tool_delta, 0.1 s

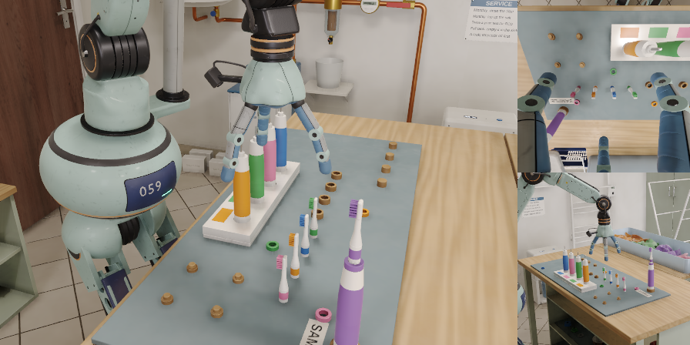R 19 291 660, 0 100 0, 77 0 64, 142, tips 0 -82 147, 71 41 147, -71 41 147. Base. Camera 486, 0 43 90, 100 0 0

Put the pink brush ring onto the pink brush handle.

R487497505500500500499t500505500i495497499m505497499
